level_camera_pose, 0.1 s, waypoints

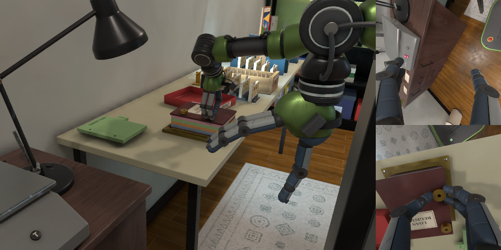R 96 395 1039, 0 100 -1, -52 -1 -86, 17, tips 0 -18 145, 12 17 146, -12 17 146. L 109 260 448, -59 81 6, 81 59 -6, 126, tips 0 75 145, 12 -74 147, -12 -74 147. Base. Camera 1286, 1 39 92, 100 -3 0
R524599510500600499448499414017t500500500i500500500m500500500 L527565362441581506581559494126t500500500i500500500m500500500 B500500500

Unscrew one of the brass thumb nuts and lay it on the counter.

R524599510500600500484500401002t500507497i500493497m500495498 L527565362441580505580560494126 B500499500
